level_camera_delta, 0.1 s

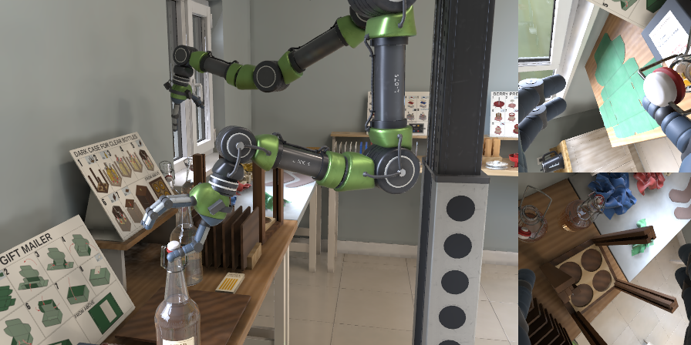R -273 180 1858, 10 81 58, 56 -53 63, 126, tips 0 -75 146, 12 74 147, -12 74 147. L -192 325 900, -78 50 -37, 45 86 22, 70, tips 0 44 146, 12 -43 146, -12 -43 146. Base. Camera 1414, 0 21 98, 100 1 0

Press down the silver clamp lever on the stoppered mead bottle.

R500500500t500500500i500500500m500500500 L499491510500500500499t500500499i500500500m500500500
